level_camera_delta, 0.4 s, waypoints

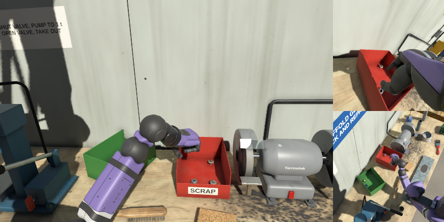R 50 432 677, 6 95 32, 82 -23 52, 17, tips 15 23 122, 15 73 123, 6 36 87, -8 32 78, -18 32 70. Camera 570, -2 37 93, 100 5 0

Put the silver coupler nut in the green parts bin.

R531531488487507510500t500500500i500500500m500500499r500500499l500500500
